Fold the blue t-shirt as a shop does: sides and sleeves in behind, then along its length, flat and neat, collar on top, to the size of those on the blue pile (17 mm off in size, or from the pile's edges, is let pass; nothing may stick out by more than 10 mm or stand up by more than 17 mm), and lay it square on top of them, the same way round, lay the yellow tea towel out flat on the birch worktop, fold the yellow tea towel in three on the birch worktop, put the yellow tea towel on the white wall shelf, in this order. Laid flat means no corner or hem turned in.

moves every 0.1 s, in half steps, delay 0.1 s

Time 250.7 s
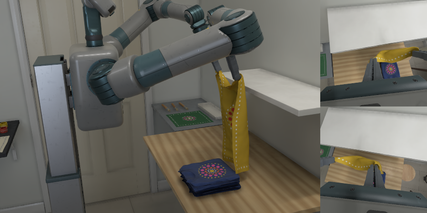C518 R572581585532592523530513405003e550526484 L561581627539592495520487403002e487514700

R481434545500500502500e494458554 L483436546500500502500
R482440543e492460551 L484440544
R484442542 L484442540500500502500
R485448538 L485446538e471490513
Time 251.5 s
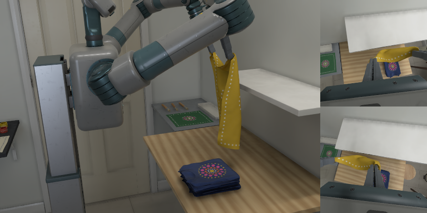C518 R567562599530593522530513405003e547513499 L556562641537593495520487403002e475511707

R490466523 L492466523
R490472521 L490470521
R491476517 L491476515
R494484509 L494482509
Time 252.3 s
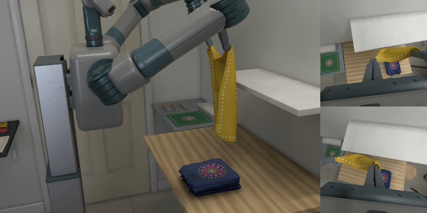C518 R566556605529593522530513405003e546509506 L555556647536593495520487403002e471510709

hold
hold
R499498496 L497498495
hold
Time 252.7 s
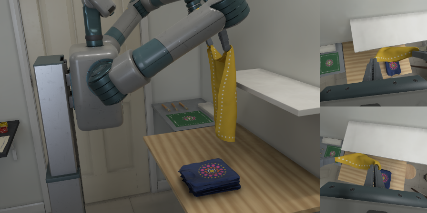C518 R566556605530593522530513405003e546509506 L555556647537593495520487403002e471510709

hold
R499498496
hold
hold
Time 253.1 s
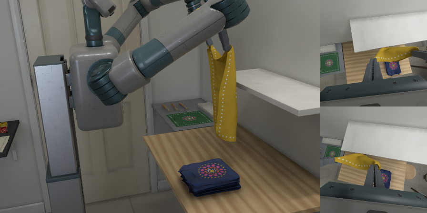C518 R566556604530593522530513405003e546509506 L555556647537593495520487403002e471510709

hold
hold
hold
hold
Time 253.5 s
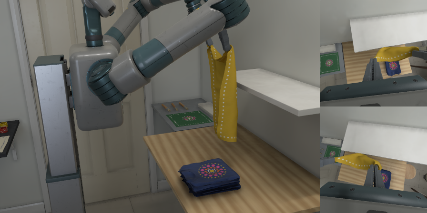C518 R566555604530593522530513405003e546509506 L555556647537593495520487403002e471510709

hold
hold
hold
hold
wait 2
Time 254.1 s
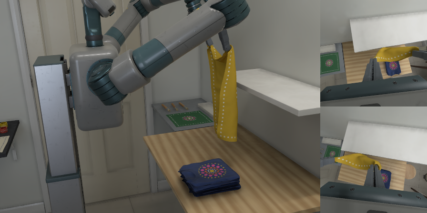C518 R566555604530593522530513405003e546509506 L555556647537593495520487403002e471510709

hold
hold
hold
hold
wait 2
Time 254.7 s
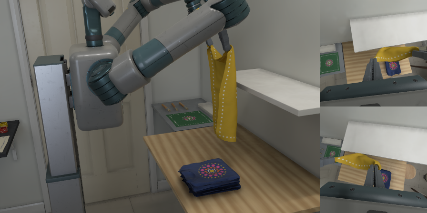C518 R566555604530593522530513405003e546509506 L555556647537593495520487403002e471510709

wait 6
R496500497498496500500
R496502499498490500500 L496502499500500502500
R496506501496486497500 L496504499
R495508503496482497500 L496508501
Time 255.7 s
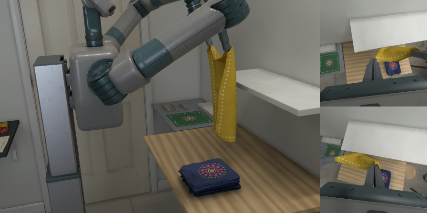C518 R566556604529593522531512406003e546509506 L555556647536593495520487403002e471510709

R495512505494478497500 L495508503500500502500
R495512507492474497500 L495510505499500504500
R495514507492470497500 L495510505
R492516509492466497500 L495514505497500504500
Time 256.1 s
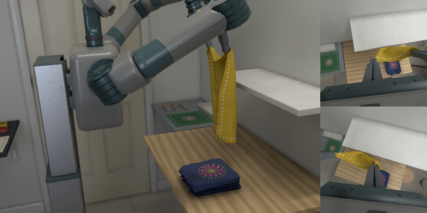C518 R565558605528593522543509410003e547511507 L554557647535594494520487403002e471511709

R492516509492464497500 L493514505497500504500
R492518509491460494500 L493516507497500504500e499508506
R492518509491460494500 L493516507499500504500
R492520509489458494500 L492516509499500504500
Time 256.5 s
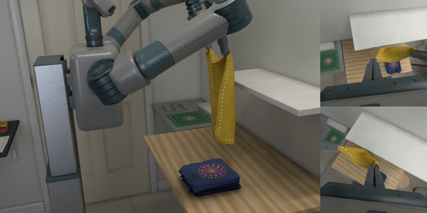C518 R565561607525594523560503420003e548514508 L554560649533594493521486403002e471513711

R492520511489458494500 L492518509499500506500
R492522511489456496500 L492518509
R492522513489456496500 L494518509497500506500
R492520511491456496500 L494516509
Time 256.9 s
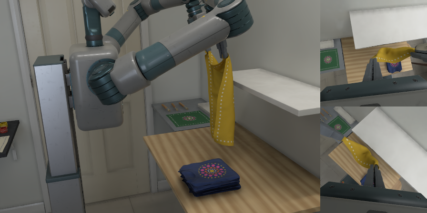C518 R564564609523595523578496438003e550517511 L553563651530595493521486403002e470514712

R492520511491458494500 L495516507497500504500
R492520509491460494500 L493516507499500504500
R492518509491462494500 L493516507499500504500
R495516507491464494500 L493514507499500504500
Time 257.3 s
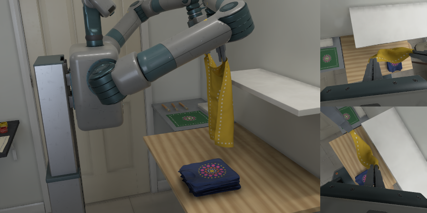C518 R563568612519595522591491459003e552520513 L552567653528596491521485403002e470516713

R495516507492466497500 L495512505499502504500
R495514507492468497500e503510515 L495510505499502504500
R495512505492472497500 L495510503
R495510503494476497500 L495508503498500502500
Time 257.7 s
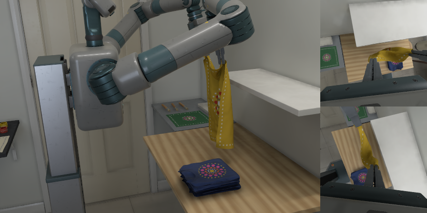C518 R562571614517596521597487479003e553523516 L552569654525596491521485403002e470518714

R495508503496480497500 L494506501
R496506501496484497500 L496504501500500502500
hold
L498500498
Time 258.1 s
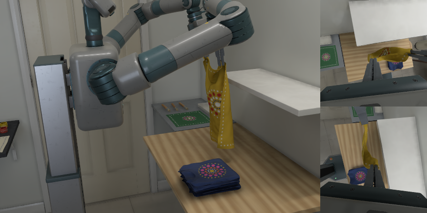C518 R562573615516597520599485492003e553523517 L551571655524596490521484404002e469519715

L497500495500500500500
L497498495
hold
hold
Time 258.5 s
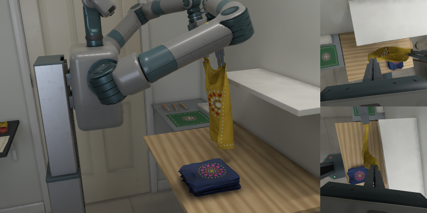C518 R562573615516597520599485494003e553524518 L551571655524597490521485404002e470519715

hold
hold
hold
hold
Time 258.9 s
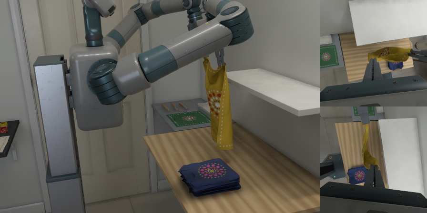C518 R562573615516597520599485494003e553524518 L551571655524597490521485404002e470519715

hold
hold
hold
hold
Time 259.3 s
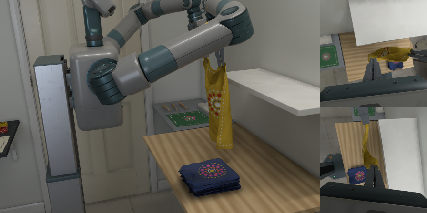C518 R562573615516597520599485494003e553524518 L551571655524597490521485404002e470519715

hold
hold
hold
hold
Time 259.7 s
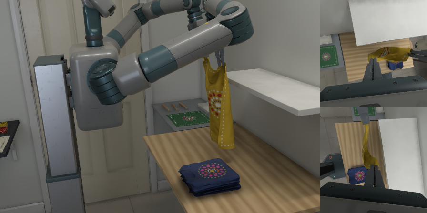C518 R562573615516597520599485494003e553524518 L551571655524597490521485404002e470519715

hold
hold
hold
hold
hold
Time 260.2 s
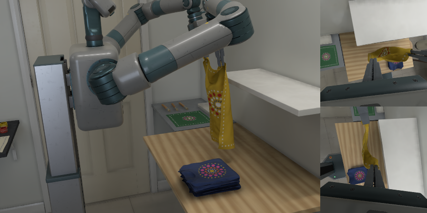C518 R562573615516597520599485494003e553524518 L551571655524597490521485404002e470519715

hold
hold
hold
hold
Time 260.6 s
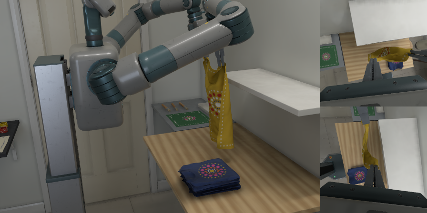C518 R562573615516597520599485494003e553524518 L551571655524597490521485404002e470519715

hold
hold
hold
hold
hold
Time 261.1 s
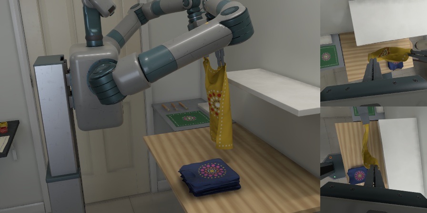C518 R562573615516597520599485494003e553524518 L551571655524597490521485404002e470519715

hold
hold
B500502500
B500508500
B500518500
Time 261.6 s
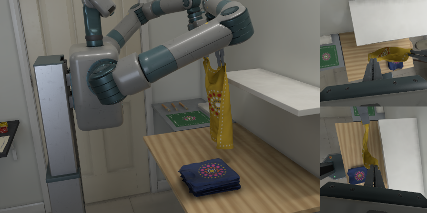C518 R561573615516597520599485494003e553524518 L551571655524597490521485404002e470519715

B500529500
R494500509 B500539500
B500547501
B500554501
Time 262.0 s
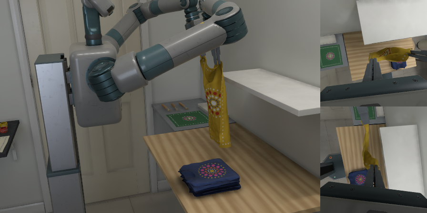C518 R558573628516597520599485494003e550524529 L548571668524597490521485403002e467519726

B499560501
B499563500
B500565500
B500565501
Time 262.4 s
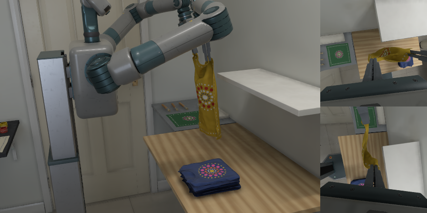C518 R552574653516597520599485494003e544524553 L541571694524597490522485404002e460519750

B500564501
B500560501
B500555501
B499549501
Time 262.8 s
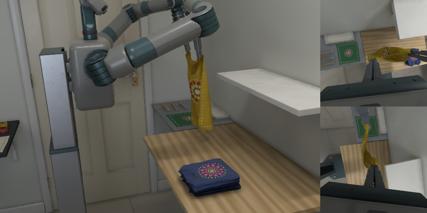C518 R545574680516597520599485494003e538524579 L534571720524597490522484404002e454519776

B499541500
B500532500
B500521501
B500511501
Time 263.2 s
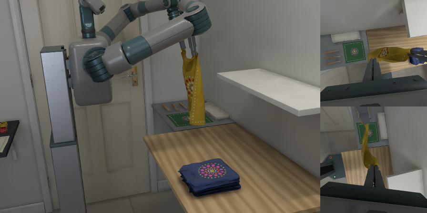C518 R540573696516597520599485494003e533524596 L530571736524596490522484404002e449519793

hold
hold
hold
hold
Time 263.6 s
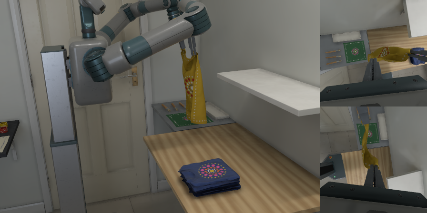C518 R541574696516597520599485494003e532524599 L530571736524597490522485404002e448519796

hold
hold
hold
hold
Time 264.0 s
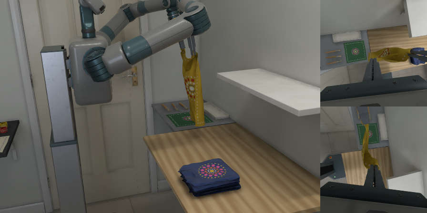C518 R540574697516597520599485495003e532524600 L529571738524597490522484404002e448519797

hold
hold
hold
hold
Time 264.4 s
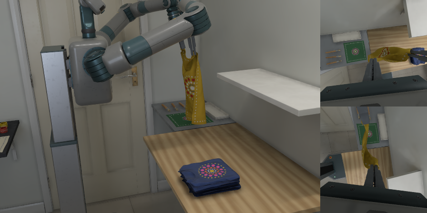C518 R540574697516597520599485494003e532524600 L530571737524597490522485404002e448519796

hold
hold
hold
hold
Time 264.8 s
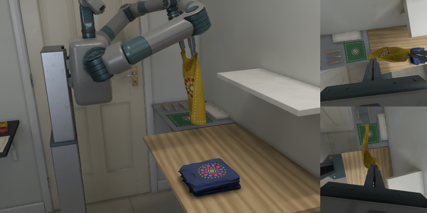C518 R540574697516597520599485495003e532524600 L529571737524597490522485404002e448519796

hold
hold
hold
hold
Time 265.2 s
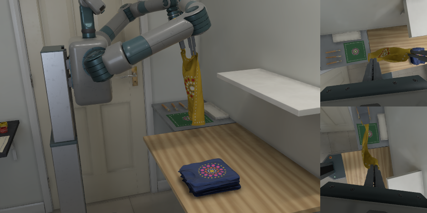C518 R540574697516597520599485495003e532524600 L529571737524597490522485404002e448519796

hold
L498498498
hold
hold
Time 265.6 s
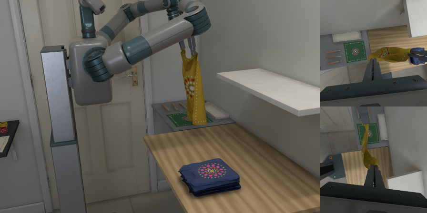C518 R540574697516597520599485495003e532524600 L530571737524597490522485404002e448519796

hold
hold
hold
hold
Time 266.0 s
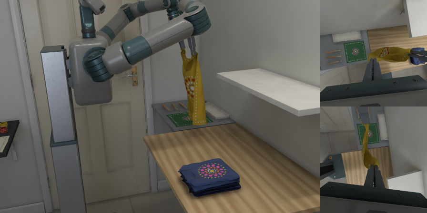C518 R540574697516597520599485495003e532524600 L530571737524597490522485404002e448519796

hold
hold
hold
hold
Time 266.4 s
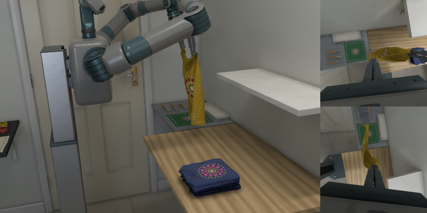C518 R540574697516597520599485495003e532524600 L530571737524597490522485404002e448519796

hold
hold
hold
hold
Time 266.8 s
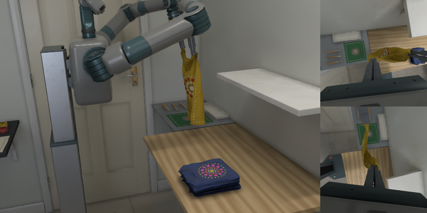C518 R540574697516597520599485495003e532524600 L530571737524597490522485404002e448519796

hold
hold
hold
hold
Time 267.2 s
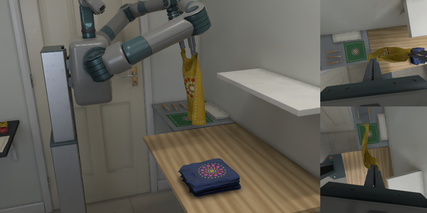C518 R540574697516597520599485495003e532524600 L530571737524597490522485404002e448519796

hold
hold
hold
R505498497500498500500 L503498494500498500500
R515500497500496500500 L509498494500496500500
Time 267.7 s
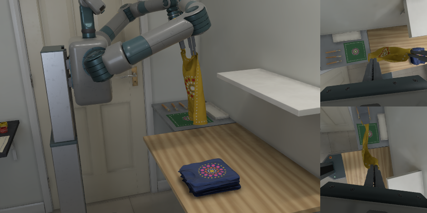C518 R540574697516597520599485495003e532524600 L530571737524597490522485404002e448519796

R525500495500494498500 L518500493500494498500
R534502494500494498500 L524500492500494498500
R538502493502492498500 L528502491500492498500
R544504492502490498500 L532502490500490498500
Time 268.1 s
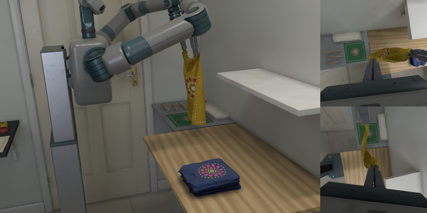C518 R544574697516597520599484497003e533525599 L532571737525596491525485404002e450519795

R550504493502488498500 L537504489500488498500
R556506492500488498500 L539506487502488498500
R560508493500486498500 L543508488503486496500
R564510494501486496500 L545512486503486496500e538494472
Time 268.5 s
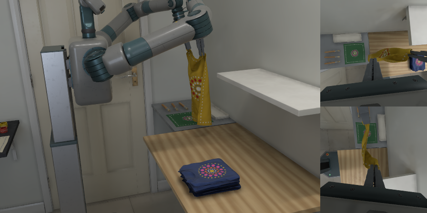C518 R552575696515596522599484503003e534528598 L538572735526596492530485406002e454519792

R568512496503484496500 L547512486501484496500e538494470
R570514497503484496500 L548514484501484496500
R569516499502484498500 L547514486501482496500
R571516499500484498500 L547516486500482498500
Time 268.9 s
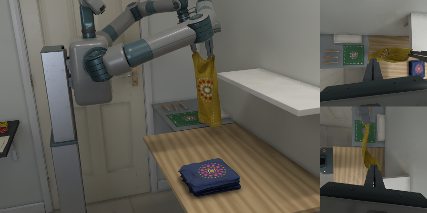C518 R564577696514596524598483512003e535532598 L546575733528596496538485409002e460517788

R571518501500482498500 L547518486500480498500
R569520503500480498500 L545520486500480498500
R566522504500480498500 L545522486500480498500
R562524503500480498500 L541522487500480498500
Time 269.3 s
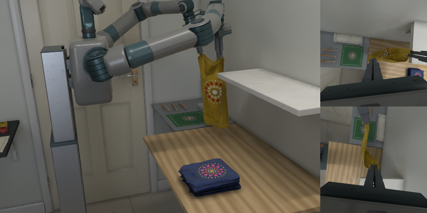C518 R576581696511596526596483522003e536536602 L555578731528596499548485414002e467518783

R560526503500482498500 L539524489500482500500e541504465
R557524502500482498500 L536524490500482500500
R552524504500484498500 L532524490500484500500
R546524502500484498500 L528522489500484498500
